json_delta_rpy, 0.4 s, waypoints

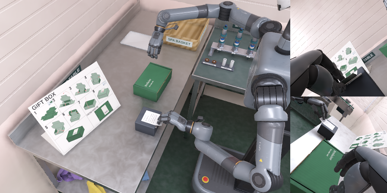R 650 -178 179, 0 1 -100, 9 100 1, 30, tips 17 23 123, 26 70 125, 6 70 125, -15 71 121. L 471 215 89, 79 1 -62, -62 0 -79, 1, tips 17 -36 124, 24 -53 126, 6 -54 125, -13 -55 121. Base. Camera 262 949 1099, 26 -62 -74, -93 -38 0

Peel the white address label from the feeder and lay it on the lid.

{"right": {"position": {"x": -0.1, "y": 0.0, "z": 0.1}, "thumb": {"thumb_x": 0.3, "thumb_y": 0.0, "thumb_z": 0.1}, "index": {"index_x": 0.4, "index_y": 0.1, "index_z": 0.0}, "middle": {"middle_x": 0.0, "middle_y": 0.1, "middle_z": 0.1}, "ring": {"ring_x": -0.4, "ring_y": 0.0, "ring_z": 0.0}}, "left": {"position": {"x": -0.2, "y": -0.1, "z": 1.3}, "grip": 0.00, "thumb": {"thumb_x": -0.2, "thumb_y": -4.8, "thumb_z": -0.5}, "index": {"index_x": 0.0, "index_y": 5.2, "index_z": -1.4}, "middle": {"middle_x": 0.0, "middle_y": 3.5, "middle_z": -0.4}, "ring": {"ring_x": 0.2, "ring_y": 7.7, "ring_z": 0.0}}}
